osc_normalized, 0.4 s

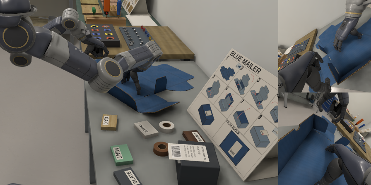R 595 -53 11, 1 1 -100, 3 100 1, 96, tips 14 -18 120, 21 109 122, 4 113 120, -12 114 117, -28 111 97. L 499 93 94, 1 0 -100, -100 -4 -1, 35, tips 15 -13 111, 15 -82 113, 6 -43 74, -10 -40 66, -21 -39 60. Base. Camera -151 -1119 649, 53 71 -45, 82 -57 7

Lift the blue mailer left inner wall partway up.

[0.001, 0.002, 0.000, 0.000, 0.000, 0.000, -1.00, 0.000, -0.007, -0.003, 0.000, 0.006, -0.003, 0.000, 0.006, -0.002, 0.000, 0.000, 0.000, 0.000, 0.000, 0.000, 0.083, 0.288, 0.060, -0.023, -0.081, -0.496, 0.25, -0.003, 0.006, 0.001, 0.000, 0.000, 0.000, 0.000, 0.000, 0.000, 0.000, 0.000, 0.000, 0.000, 0.000, 0.000, 0.000, 0.000, 0.000]
